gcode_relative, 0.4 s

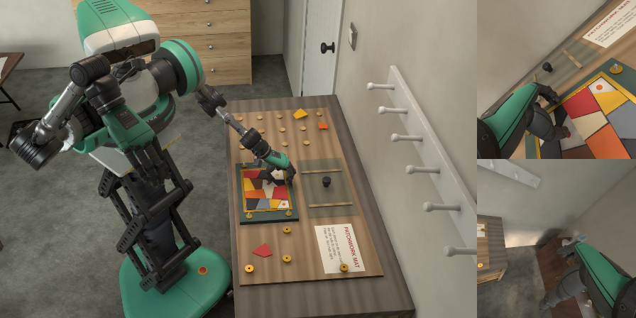R 507 -305 640, 0 0 -100, 100 0 0, 96, tips 15 -12 123, 21 106 124, 4 106 125, -13 107 122, -28 104 102. L 381 322 51, -1 0 -100, -72 -69 0, 54, tips 15 -12 125, 23 -81 126, 7 -81 125, -9 -40 66, -21 -39 59. Base. Camera 1184 -723 1319, -52 54 -66, 74 67 -4

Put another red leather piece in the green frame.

T2 G91 G1 X-7.0 Y8.5 Z-0.2 A0.0 B0.0 C0.0 S53.8
